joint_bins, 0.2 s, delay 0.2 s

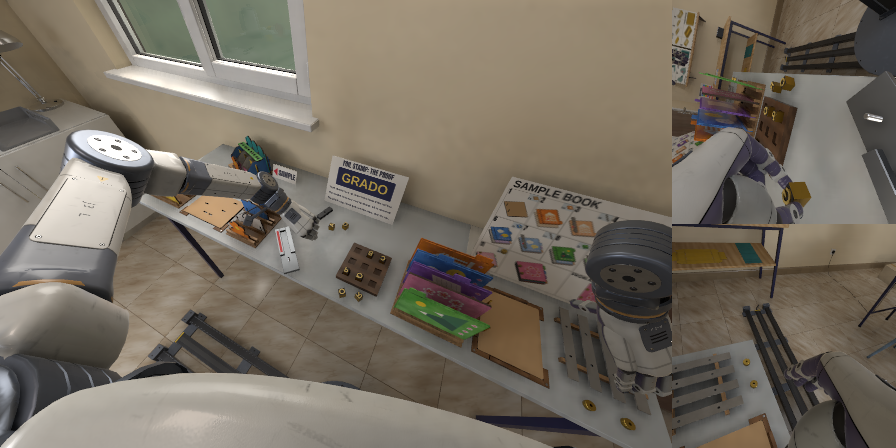R joints -22 119 4 139 -90 93 34, 298 -432 1008, 30 -27 -92, -86 -49 -14, 96, tips 15 -12 123, 21 106 124, 4 106 125, -13 107 122, -28 104 102. L joints 90 36 -133 74 -12 48 25, 565 167 828, 37 -33 -87, 67 75 0, 6, tips 16 -32 124, 16 -61 126, 7 -45 64, -10 -42 57, -22 -42 51. Torso joints 720. Base. Head 10 50. Camera 126 13 1427, 63 11 -77, 17 -99 0

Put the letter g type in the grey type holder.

128 128 128 128 128 128 128 255 128 128 128 128 128 128 128 128 128 128 128 128 128 128 128 120 120 136 105 118 159 112 0 128 131 128 127 125 129 128 128 127 128 128 128 128 128 127 128 128 128 128 128 128
